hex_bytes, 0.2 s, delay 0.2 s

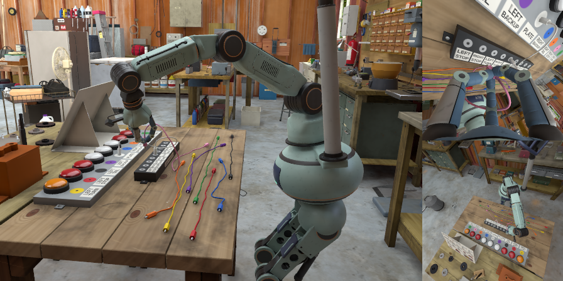R -226 332 1185, 10 88 45, 7 -46 88, 1, tips 0 -6 141, 10 1 144, -10 1 144. Base. Camera 464, 0 27 96, 100 -1 0

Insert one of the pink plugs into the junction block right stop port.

80E78D8C571682482DD73800800800800800800800800800800800800
